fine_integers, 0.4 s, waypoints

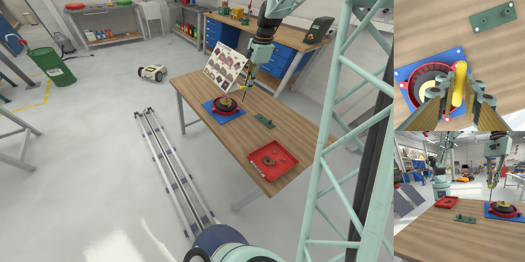R 821 391 231, -1 -1 -100, -80 -60 1, 16. Base. Camera 43 252 696, 52 34 -78, 55 -83 0
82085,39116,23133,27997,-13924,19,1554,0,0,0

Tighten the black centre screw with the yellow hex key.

81573,48886,22877,30463,-7413,0,25,0,21,-1
